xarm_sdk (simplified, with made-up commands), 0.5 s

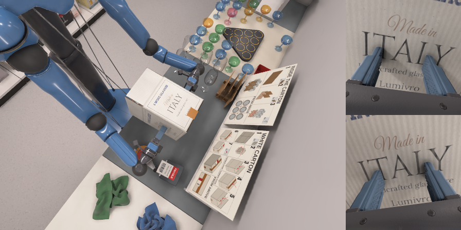R 582 -165 253, 8 100 -1, 8 0 100, 66. L 597 52 255, -5 -100 0, -8 0 -100, 66. Base. Camera 658 -353 1105, -7 32 -94, 90 42 7
right.set_servo_cartesian([582.4, -165.1, 253.4, 90.3, -4.8, 175.6])
right.set_gripper_position(600)
left.set_servo_cartesian([597.2, 51.7, 254.6, -89.9, -4.5, 177.0])
left.set_gripper_position(599)
base.move(0.0, 0.0, 0.0)

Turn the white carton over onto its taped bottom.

right.set_servo_cartesian([569.3, -183.6, 231.4, 91.6, -25.3, 171.6])
right.set_gripper_position(597)
left.set_servo_cartesian([586.4, 25.6, 231.2, -91.7, -25.2, 179.3])
left.set_gripper_position(596)
base.move(-0.1, 0.0, 0.0)
